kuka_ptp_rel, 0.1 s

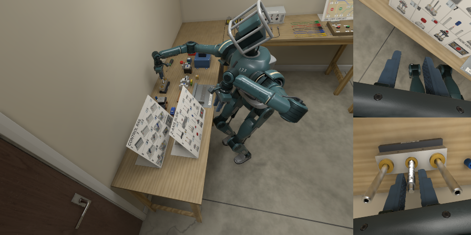R joints 82 57 -74 59 -98 95 -151, 535 -490 956, 0 0 -100, 46 89 0, 20. L joints 137 59 -102 121 -69 91 51, 381 217 1160, 30 -6 -95, -19 -98 0, 35. Torso joints 382. Base. Camera 717 807 1912, -11 -64 -76, -92 35 -16

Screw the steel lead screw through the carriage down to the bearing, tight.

R: PTP_REL {A1 0.01, A2 0.00, A3 -0.01, A4 -0.01, A5 0.03, A6 -0.01, A7 -1.91}
